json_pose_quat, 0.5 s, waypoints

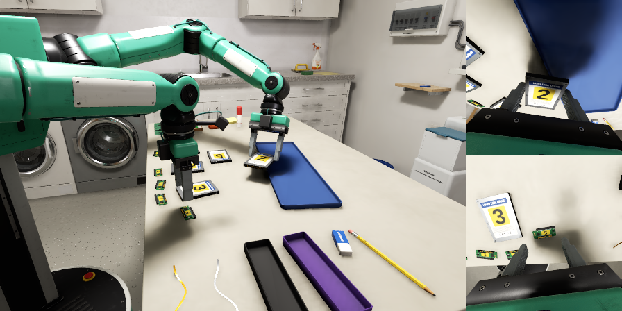R 499 241 869, 1 0 -100, 87 -50 0, 63. L 529 540 857, 8 -41 -91, 98 17 1, 69. Camera 908 -124 1163, -55 74 -38, 80 60 0
{"right": {"position": [0.499, 0.241, 0.869], "rotation": [0.000, 0.866, 0.501, 0.003], "gripper": 0.063}, "left": {"position": [0.529, 0.540, 0.857], "rotation": [0.168, 0.630, 0.747, -0.132], "gripper": 0.069}}

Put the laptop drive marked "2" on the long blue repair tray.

{"right": {"rotation": [0.000, 0.866, 0.501, 0.004]}, "left": {"position": [0.509, 0.666, 0.852], "rotation": [0.192, 0.456, 0.864, -0.095], "gripper": 0.060}}
